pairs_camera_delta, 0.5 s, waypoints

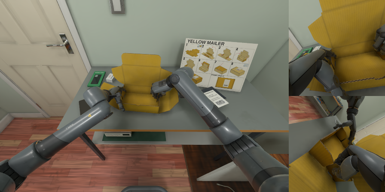R 77 2 697, -1 45 89, -100 -4 1, 0, tips 17 35 123, 24 51 124, 6 49 122, -14 43 56. L -123 23 675, 40 54 74, 12 77 -62, 96, tips 17 22 117, 30 -115 118, 6 -118 120, -19 -116 116. Base. Head 0 47. Camera 555, 0 -68 -73

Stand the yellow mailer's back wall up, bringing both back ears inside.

R: position x=+2 y=+4 z=+8 rotation rx=-0.4 ry=-0.1 rz=-0.3 grip=+1 thumb thumb_x=+1 thumb_y=+13 thumb_z=-4 index index_x=-1 index_y=-11 index_z=-5 middle middle_x=+0 middle_y=-1 middle_z=+0 ring ring_x=+0 ring_y=+0 ring_z=+0 | L: position x=+5 y=+7 z=+6 rotation rx=-1.0 ry=+1.2 rz=+0.8 thumb thumb_x=+0 thumb_y=+1 thumb_z=+0 index index_x=+0 index_y=+1 index_z=+0 middle middle_x=+0 middle_y=+13 middle_z=+3 ring ring_x=+1 ring_y=+0 ring_z=+0 | base forward=+0 left=+0 turn_left=+0.0
